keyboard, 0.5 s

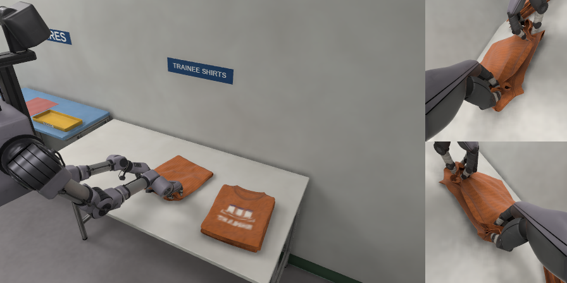R -187 1081 1172, 10 99 12, 16 -14 98, 3, tips 16 45 121, 22 62 125, 5 62 125, -12 57 122, -30 57 109. L -343 1082 1298, 16 97 19, -93 22 -31, 0, tips 16 -46 120, 22 -60 126, 5 -61 125, -12 -58 123, -30 -57 110. Base. Camera 1900, 1 53 85, 100 -2 0

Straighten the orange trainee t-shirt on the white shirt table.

R> x3 L> a3 r10 s1 k6 j3 z14 thumb -3 34 14 index 1 -19 6 middle 0 -8 4 ring 0 -6 0 little -1 -6 0
